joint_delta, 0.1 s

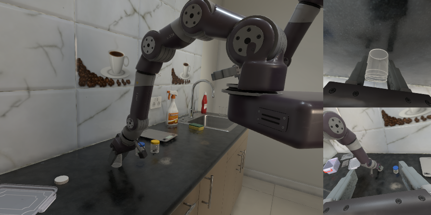R joints -26 -10 60 107 -51 -57 -158, 364 123 390, 34 89 -30, 93 -37 -5, 94. L joints 36 64 36 69 0 -23 0, 471 488 28, 46 33 -83, -59 81 0, 43. Torso joints 900. Camera -350 495 387, 96 -22 -16, -22 -97 5

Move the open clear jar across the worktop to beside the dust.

R506513505490490498494474 L497480507518505495498490
